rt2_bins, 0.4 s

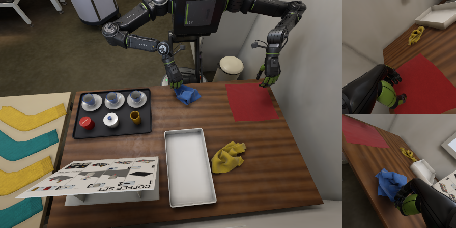R 425 -152 51, 3 2 -100, 90 42 4, 0, tips 16 43 123, 21 55 126, 4 53 125, -12 49 122, -28 51 109. L 494 296 122, 3 -1 -100, -100 -1 -3, 33, tips 15 -22 124, 21 -71 125, 4 -71 125, -13 -72 122, -27 -74 109. Base. Camera 987 -245 802, -44 5 -90, 9 100 1

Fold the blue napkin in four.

0 130 126 131 128 128 128 255 128 128 128 128 128 128 128 128 128 128 128 128 128 128 128 125 120 128 128 128 125 165 128 128 128 128 128 128 128 128 128 128 129 128 128 128 128 128 128 128
